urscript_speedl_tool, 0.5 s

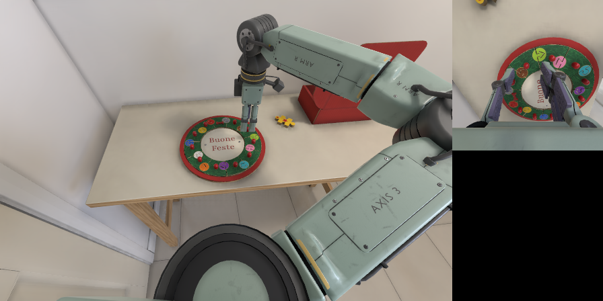R 69 403 446, 0 100 0, -3 0 -100, 50. Camera 471, 0 78 62, 100 0 0

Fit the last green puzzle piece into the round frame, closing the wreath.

speedl(in_tool([-0.068, 0.047, -0.160, 0.00, 0.00, 0.00]), a=5)
rq_move(16)
